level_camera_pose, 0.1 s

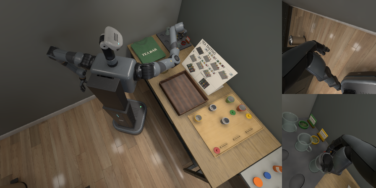R 370 1023 1106, 0 100 -2, 66 1 75, 37, tips 16 18 123, 26 71 125, 6 71 125, -14 42 56. L -659 1318 696, 45 85 -27, 89 -40 24, 96, tips 17 13 122, 29 -106 123, 6 -107 125, -18 -107 121. Base. Camera 2000, -4 91 41, 100 4 0
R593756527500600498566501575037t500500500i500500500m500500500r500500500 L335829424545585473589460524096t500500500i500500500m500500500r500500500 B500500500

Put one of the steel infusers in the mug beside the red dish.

R593760526500600498566501575022t502516497i500494499m500492498
